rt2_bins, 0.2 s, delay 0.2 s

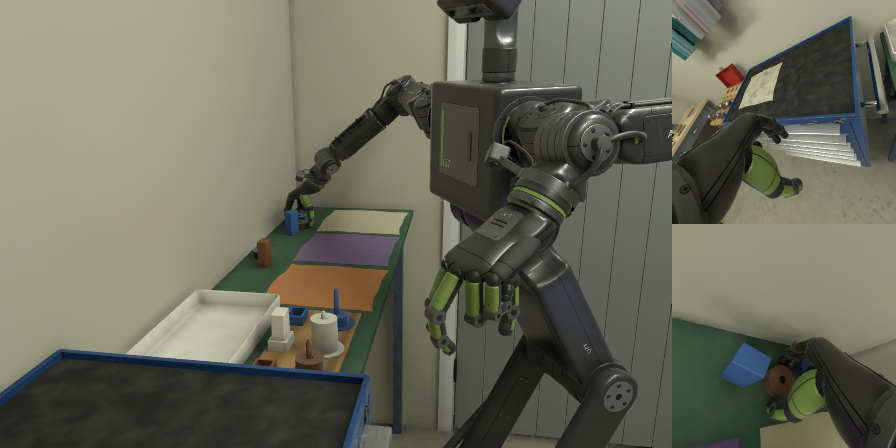R 273 -713 18, -1 1 -100, 60 -80 -1, 62, tips 15 8 124, 24 86 126, 6 85 126, -10 40 66, -21 39 60. L 330 527 238, 1 0 -100, -99 -17 -1, 64, tips 15 -7 125, 24 -86 125, 6 -86 125, -10 -40 66, -22 -39 60. Base. Camera 620 1065 532, -24 -93 -28, -97 26 -2

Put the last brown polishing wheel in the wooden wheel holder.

0 128 128 128 128 128 128 115 128 133 128 128 126 127 128 124 127 128 128 128 128 128 128 128 128 128 128 128 128 84 128 128 128 128 128 128 128 128 128 128 128 128 128 128 128 128 128 128
